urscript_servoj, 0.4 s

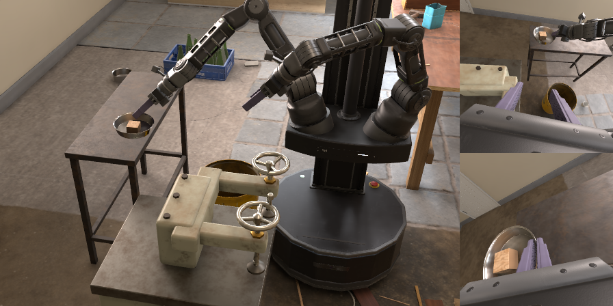R joints -25 -26 -97 113 56 -10 116, 167 -795 707, 30 -69 -65, -94 -11 -32, 6. L joints -51 36 2 78 22 55 121, 341 -328 911, -14 -65 -74, -98 22 0, 59. Torso joints 300. Camera 1835 -93 1746, -81 -16 -56, -20 98 0
servoj([-0.4427, -0.4566, -1.6969, 1.9666, 0.9761, -0.1702, 2.0201]) # right
rq_move(240) # right
servoj([-0.8894, 0.6362, 0.0378, 1.3686, 0.3908, 0.9668, 2.1048]) # left
rq_move(118) # left
set_torso([0.300])

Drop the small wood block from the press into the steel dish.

servoj([-0.8019, -0.5432, -1.9858, 1.7142, 1.1786, -0.3993, 1.9771]) # right
rq_move(255) # right
servoj([-0.8896, 0.6365, 0.0371, 1.3629, 0.3896, 0.9730, 2.1068]) # left
set_torso([0.299])
